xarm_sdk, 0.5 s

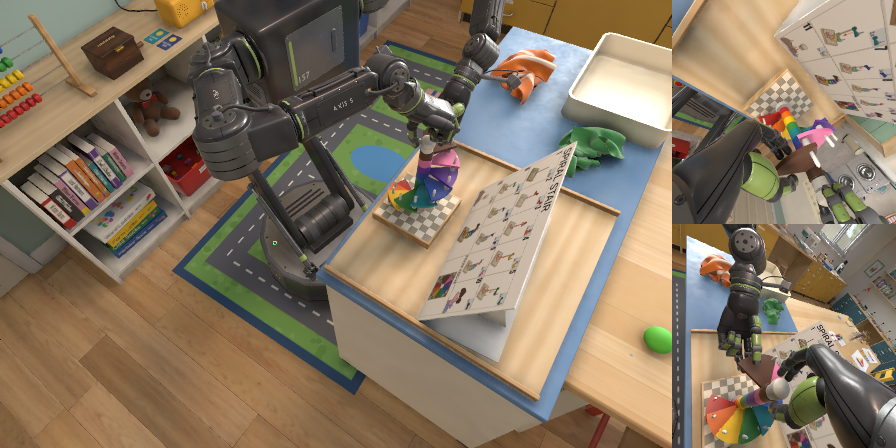R 420 30 1039, 1 -1 -100, 54 84 0, 37, tips 15 21 124, 24 73 125, 6 73 125, -10 40 66, -22 39 60. L 392 91 985, 14 -99 0, 0 0 100, 29, tips 15 -25 125, 24 -69 126, 6 -69 125, -10 -40 66, -21 -39 60. Base. Camera 786 -518 1713, -43 33 -84, 67 74 -6
right.set_servo_cartesian([419.5, 30.1, 1039.0, -179.9, 0.6, 147.4])
right.set_gripper_position(330)
right.move_thumb(15.2, 20.6, 124.4)
right.move_index(23.6, 72.6, 125.0)
right.move_middle(6.4, 73.1, 125.0)
right.move_ring(-9.6, 40.0, 65.9)
right.move_little(-21.7, 38.9, 59.5)
left.set_servo_cartesian([392.0, 90.5, 985.1, 90.0, 0.1, 7.8])
left.set_gripper_position(257)
left.move_thumb(15.0, -24.7, 124.6)
left.move_index(23.6, -68.7, 125.7)
left.move_middle(6.4, -68.8, 124.8)
left.move_ring(-9.7, -40.3, 66.5)
left.move_little(-20.7, -39.1, 59.6)
base.move(0.0, 0.0, 0.0)

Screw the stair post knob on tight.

right.set_servo_cartesian([421.5, 29.4, 1038.7, -179.6, -0.2, 198.3])
right.set_gripper_position(331)
right.move_thumb(14.9, 20.0, 124.4)
right.move_index(23.6, 72.5, 125.0)
right.move_middle(6.4, 72.6, 124.9)
right.move_ring(-9.7, 40.0, 65.5)
right.move_little(-21.5, 38.8, 59.5)
left.set_servo_cartesian([392.4, 90.4, 985.0, 90.0, 0.1, 7.8])
left.set_gripper_position(258)
left.move_thumb(15.1, -24.6, 124.6)
left.move_index(23.6, -68.6, 125.8)
left.move_middle(5.6, -69.0, 125.3)
left.move_ring(-9.7, -40.3, 66.8)
left.move_little(-20.5, -39.1, 59.6)
